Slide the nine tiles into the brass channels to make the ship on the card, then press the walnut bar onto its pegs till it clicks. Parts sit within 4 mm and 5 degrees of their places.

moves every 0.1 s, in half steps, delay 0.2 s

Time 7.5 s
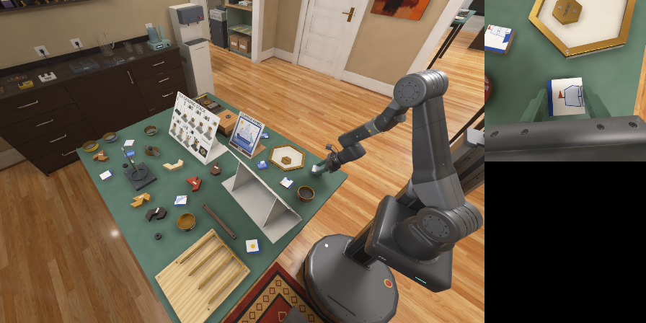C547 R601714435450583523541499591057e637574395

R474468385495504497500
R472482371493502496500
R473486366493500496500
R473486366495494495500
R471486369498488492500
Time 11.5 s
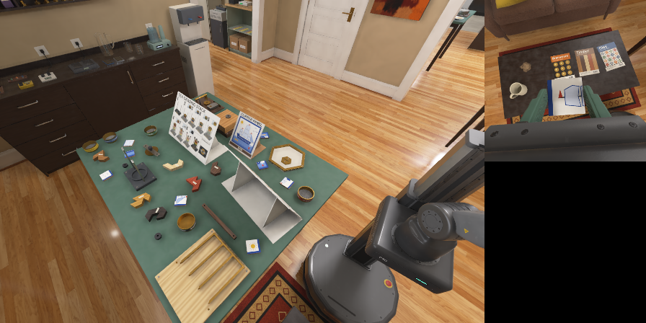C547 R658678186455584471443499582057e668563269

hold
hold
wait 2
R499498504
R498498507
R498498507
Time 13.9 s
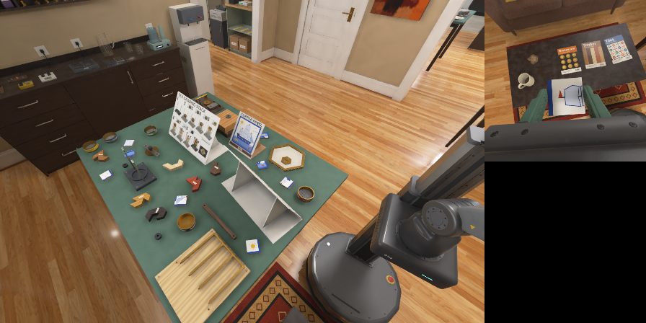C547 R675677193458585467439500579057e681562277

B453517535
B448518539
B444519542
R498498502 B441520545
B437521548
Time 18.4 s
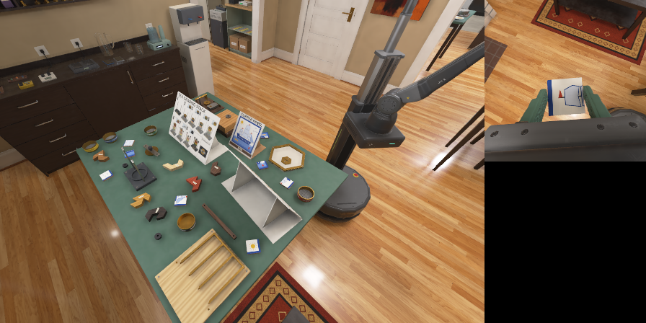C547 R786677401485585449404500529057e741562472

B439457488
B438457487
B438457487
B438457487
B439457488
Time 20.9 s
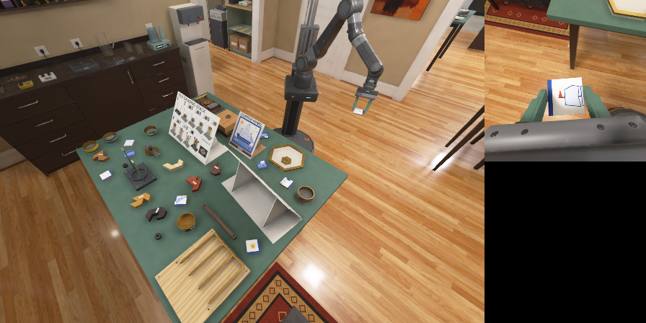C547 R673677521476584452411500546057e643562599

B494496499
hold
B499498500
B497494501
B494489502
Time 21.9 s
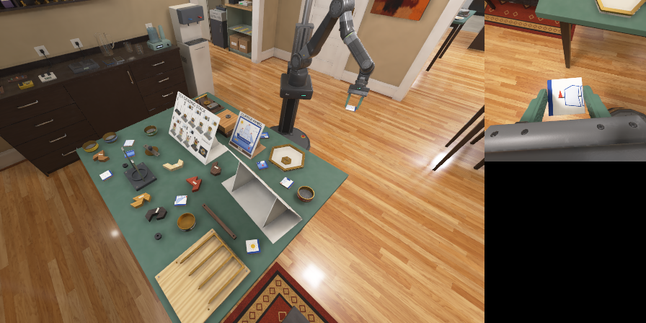C547 R664677531476585452411500546057e633562609

B480465505
B479461505
B477458506
B475455507
B472452507
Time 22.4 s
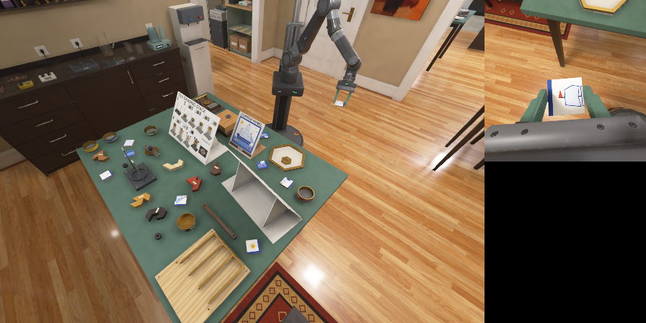C547 R649677545477585452410500544057e616562623

B471449507
B470447507
B469444508
B467442508
B466440508
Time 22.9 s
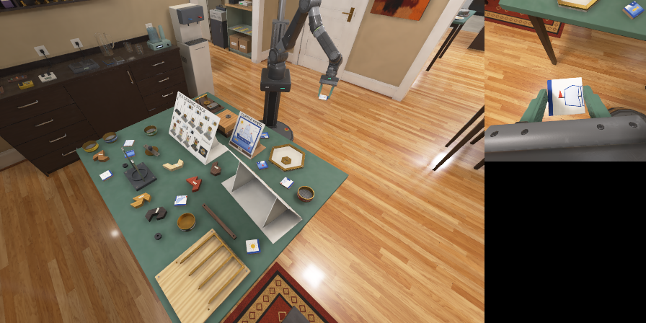C547 R626678566478585451409500541057e592562642

B465439508
B465437509
B464436509
B463435509
B463435509
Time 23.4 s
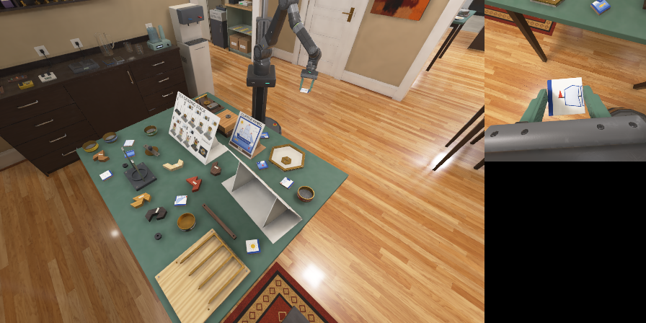C547 R599677589480585451408500538057e562562665

B463434510
B464434510
B464435509
B464436509
B464436509
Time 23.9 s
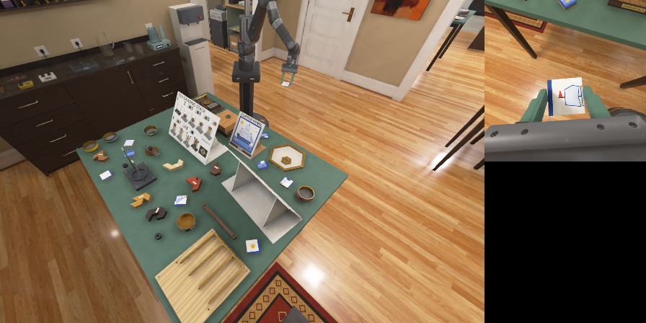C547 R569677613481584450406500535057e529562687

B464437509
B465439508
B466441508
B468442508
B469444508
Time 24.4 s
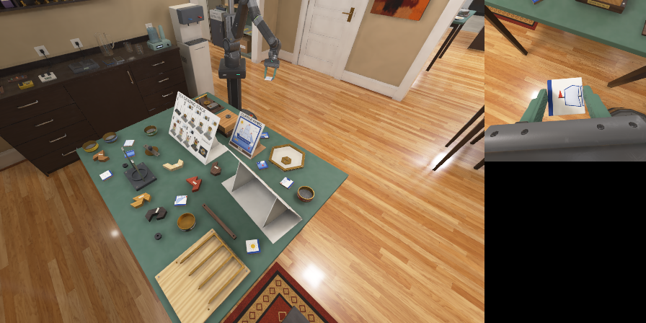C547 R539677635483584449405500532057e498562708

B470447508
B472450507
B473453507
B475456506
B477459506
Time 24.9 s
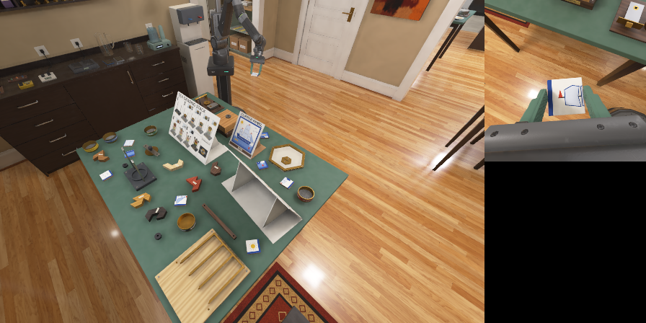C547 R514677653485584449404500529057e470562724

B479462505
B480466505
B483470504
B485474504
B487477503
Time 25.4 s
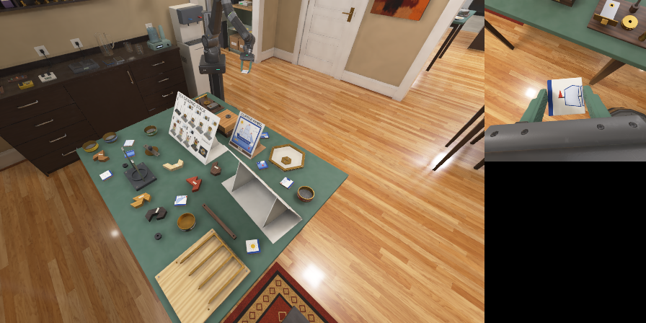C547 R496677665486584448404500527057e451562735

B489481503
B492486502
B495491501
B497495501
B499497501
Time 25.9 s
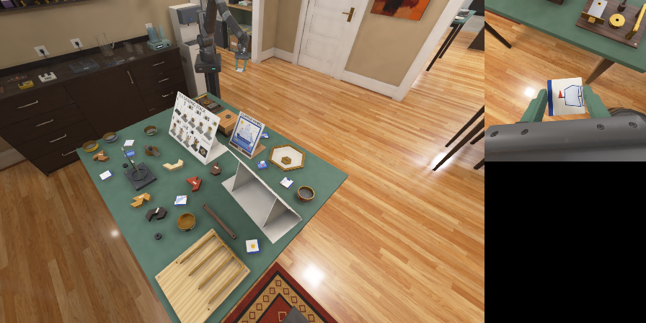C547 R488677670486584448404500526057e442562740

B502497500
B504493500
B507489501
B510484501
B512480501
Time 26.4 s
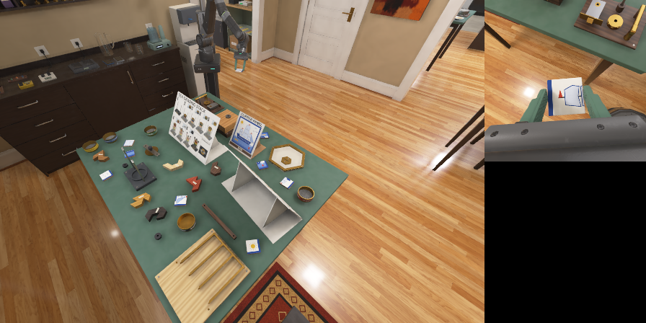C547 R485677669486584448403500526057e439562739

B514476502
B516473502
B519469503
B521465503
B523462503
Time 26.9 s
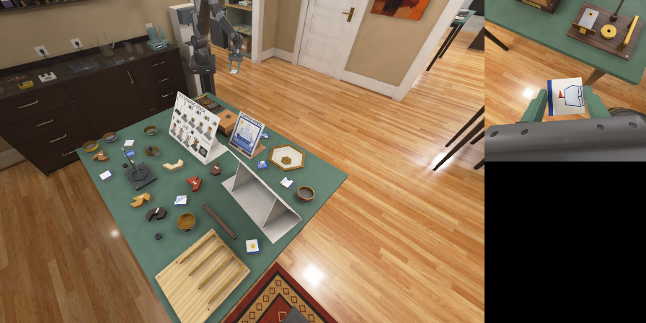C547 R473677660486584448403500526057e427562730

B525459503
B527455503
B529452504
B531449504
B532447504
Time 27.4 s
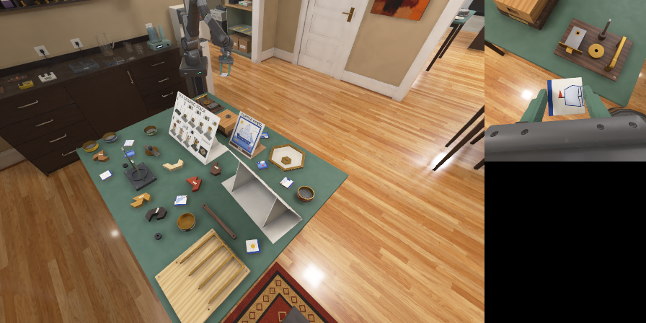C547 R453677645487584448403500524057e406562714

B533445504
B535443505
B536441505
B537439505
B538438504
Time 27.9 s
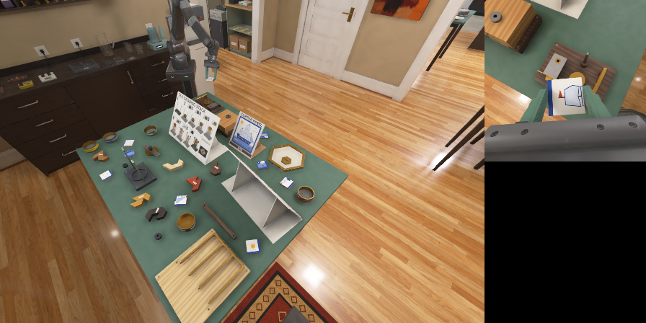C547 R427677625488584448403500523057e378562694

B538437505
B538437505
B539436505
B539436505
B539436505
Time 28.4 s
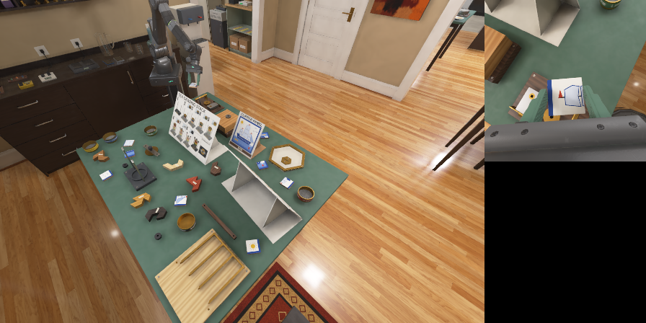C547 R398677602489584448402500521057e348562670

B539436505
B539436505
B538437505
B537439505
B536440505
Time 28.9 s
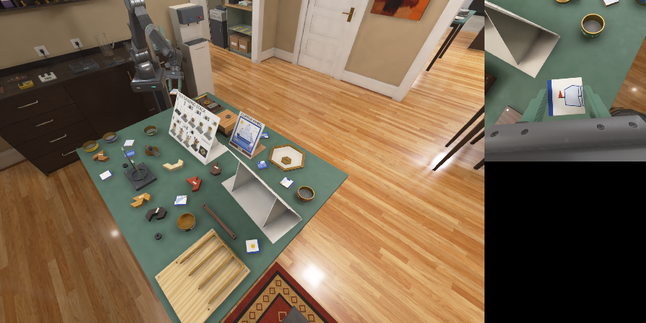C547 R368677578490585448402500519057e317562645

B535442504
B534444504
B533446504
B532448504
B530451504
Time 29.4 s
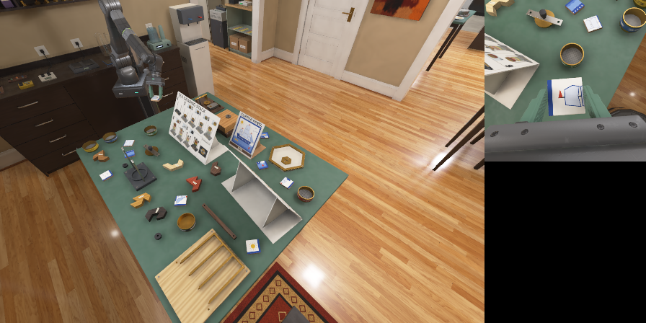C547 R343677556491585447402500517057e290562622

B528454504
B526457503
B524460503
B522463503
B520467503
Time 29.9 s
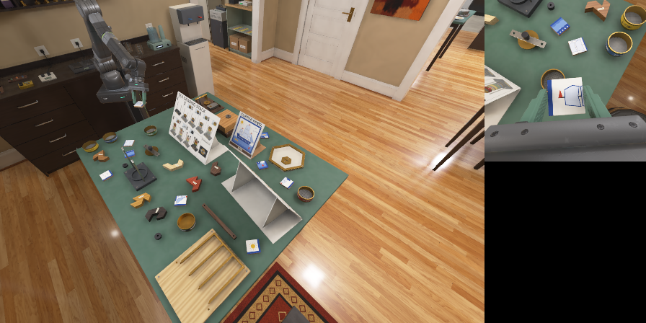C547 R322677539492585447401500516057e269562604

B518471502
B515475502
B513478502
B510482501
B508487501
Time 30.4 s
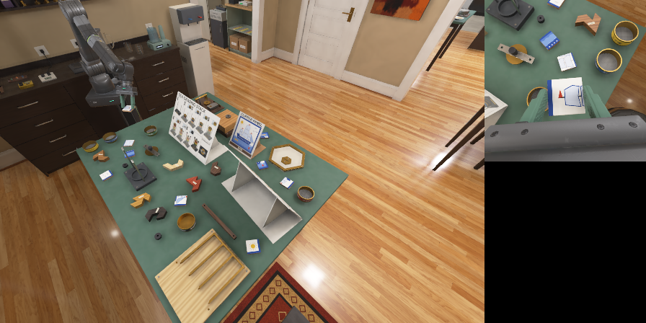C547 R310677528492585447401500515057e256562592

B506491501
B503495501
B501497500
B502497501
B505493503
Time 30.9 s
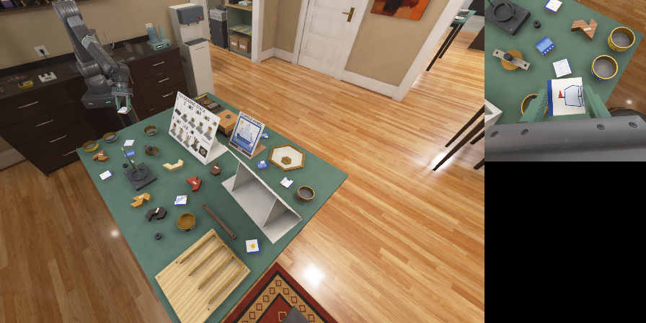C547 R306677525492585447401500515057e253562589

B509488505
B512483507
B514479509
B517475510
B520472512
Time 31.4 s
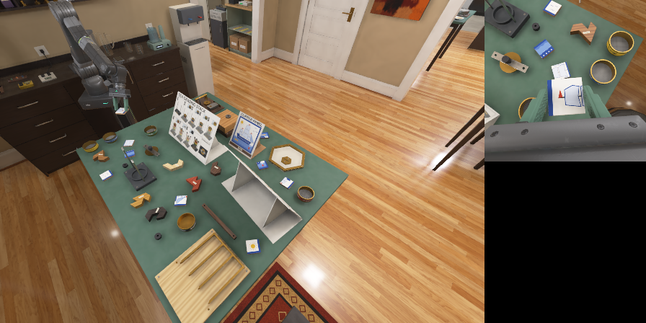C547 R303677520493584447401500513057e247562584

B523468514
B525464515
B528461516
B530458518
B532455519
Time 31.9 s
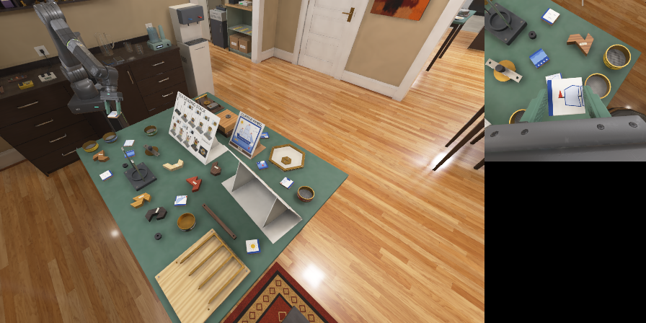C547 R294677510496584447400500508057e235562570

B534452520
B536449521
B538447522
B539445523
B541444524
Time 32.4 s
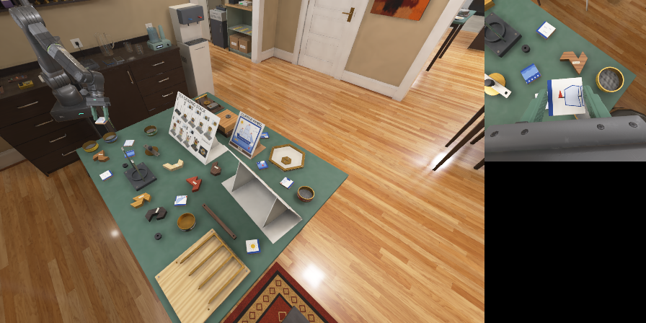C547 R282677493500584446400500500057e219562548

B542442525
B543441525
B543440525
B543440525
B543439526
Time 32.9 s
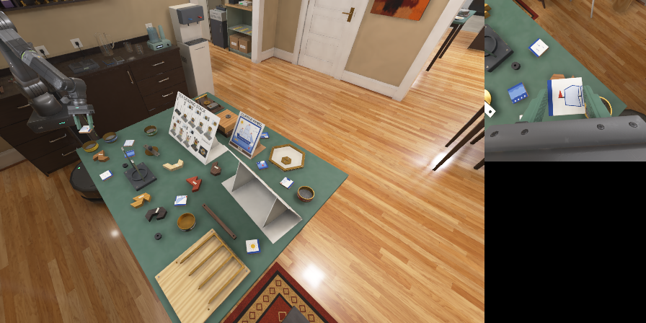C547 R270677471505584447400500490057e202562521

B544439526
B544440525
B543441525
B542442525
B541443524
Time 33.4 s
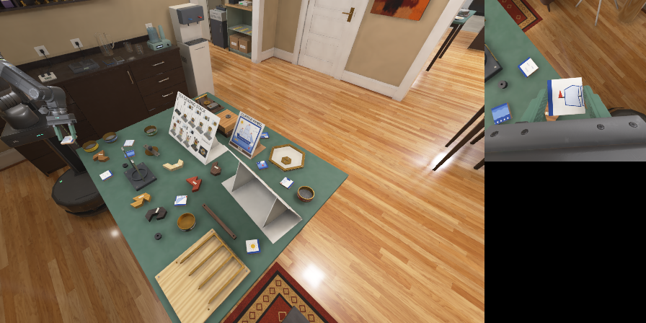C547 R259677448510585448402500481057e187562491

B540444523
B539446523
B537448522
B535450521
B533453520
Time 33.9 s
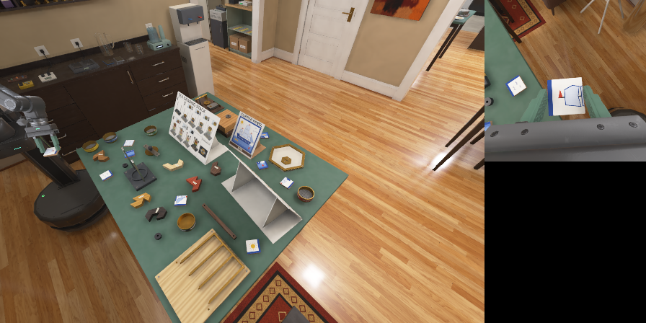C547 R251677426515585449404500472057e175562462

B532456519
B529459517
B527462516
B524466514
B522469513
